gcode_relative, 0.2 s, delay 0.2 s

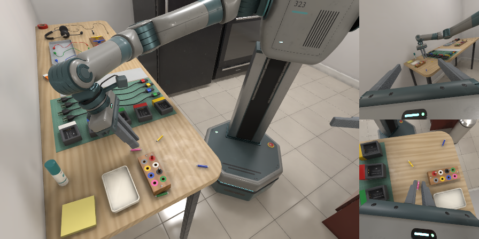R 626 -478 47, -18 38 -91, 91 42 0, 16. L 598 50 216, 14 -99 -7, -99 -14 -8, 128. Camera 965 -260 514, -71 -16 -69, -27 96 6

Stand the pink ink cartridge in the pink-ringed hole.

T1 G91 G1 X-0.1 Y1.1 Z0.2
